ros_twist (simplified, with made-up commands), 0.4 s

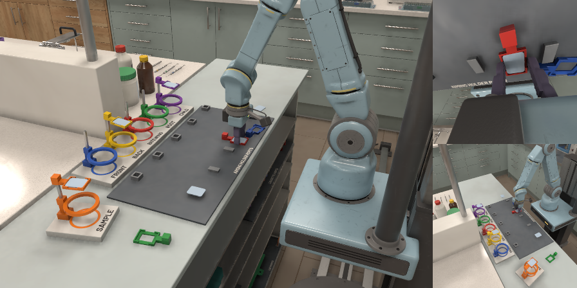R 378 -2 922, 0 1 -100, 0 -100 -1, 36. Camera 20 972 1529, 34 -79 -51, -92 -39 -2

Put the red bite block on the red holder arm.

twist: {linear: {x: 0.010, y: 0.001, z: 0.021}, angular: {x: -0.01, y: -0.19, z: 0.03}}
gripper: {position: 0.026}
